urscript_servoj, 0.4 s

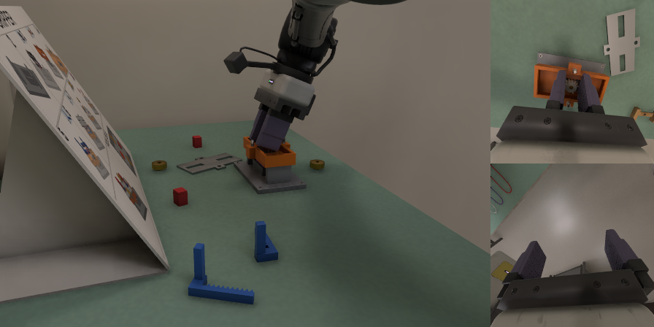R joints 111 11 -87 93 -66 88 22, 446 68 321, -4 14 -99, 88 -46 -10, 94. L joints 95 35 -117 62 -95 80 117, 659 395 67, 0 38 -93, 100 -3 -1, 22. Torso joints 257. Base. Camera 27 653 264, 89 -31 -33, -33 -94 1
servoj([1.9411, 0.1875, -1.5261, 1.6240, -1.1480, 1.5287, 0.3827]) # right
rq_move(0) # right
servoj([1.6569, 0.6116, -2.0498, 1.0895, -1.6565, 1.3978, 2.0462]) # left
rq_move(196) # left
set_torso([0.257])
set_base([0.000, 0.000, 0.0000])

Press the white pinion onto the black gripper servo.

servoj([1.9413, 0.1887, -1.5260, 1.6261, -1.1475, 1.5289, 0.3836]) # right
servoj([1.6486, 0.6128, -2.0505, 1.0954, -1.6612, 1.3894, 2.0549]) # left
rq_move(252) # left
